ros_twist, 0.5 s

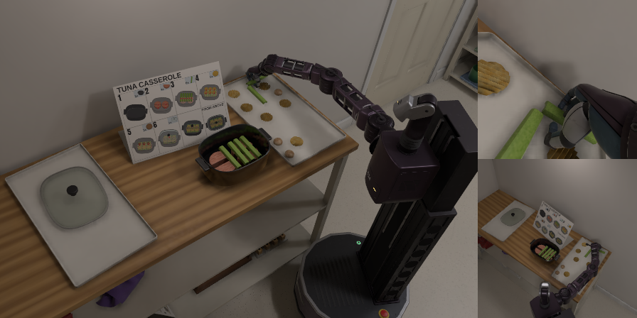R 431 -702 2, 1 -1 -100, 44 -90 2, 15, tips 14 20 91, 14 60 92, 5 36 62, -8 34 55, -18 33 50. Base. Camera 821 983 1398, -14 -65 -74, -99 14 6

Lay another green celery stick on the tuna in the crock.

twist: {linear: {x: -0.001, y: 0.001, z: 0.000}, angular: {x: 0.00, y: 0.00, z: 0.00}}
gripper: {position: 0.015}
thumb: {thumb_x: -0.002, thumb_y: -0.008, thumb_z: -0.001}
index: {index_x: 0.000, index_y: -0.009, index_z: -0.001}
middle: {middle_x: 0.000, middle_y: 0.000, middle_z: 0.000}
ring: {ring_x: 0.000, ring_y: 0.000, ring_z: 0.000}
little: {little_x: 0.000, little_y: 0.000, little_z: 0.000}
cmd_vel: {linear: {x: 0.000, y: 0.000}, angular: {z: 0.000}}
